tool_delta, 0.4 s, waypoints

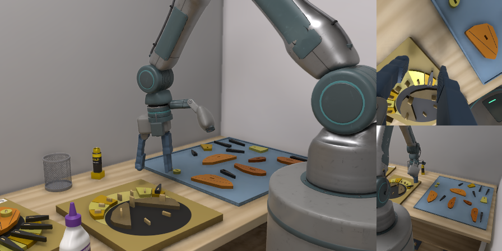R -62 391 1122, 10 99 -3, 98 -10 -19, 64. Base. Camera 472, 0 24 97, 100 0 0

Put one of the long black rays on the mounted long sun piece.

R501501500500500500500 B520426500
